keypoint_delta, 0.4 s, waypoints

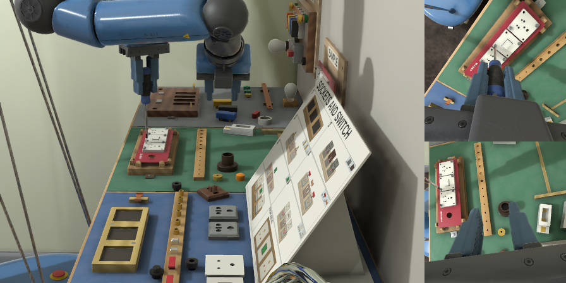R 21 329 1207, 0 75 67, 100 1 0, 37. L -140 358 1344, 0 100 0, 88 0 48, 22. Base. Camera 510, 0 34 94, 100 -1 0

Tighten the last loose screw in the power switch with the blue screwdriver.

R500500500 L500505500481500489519500511 B500500500
